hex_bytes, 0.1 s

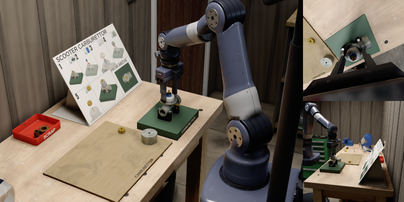R 66 887 1603, 0 100 -1, 67 1 74, 54. Base. Camera 1017, 0 50 87, 100 0 0

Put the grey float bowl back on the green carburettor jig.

7FA7F6768800800800823800800800
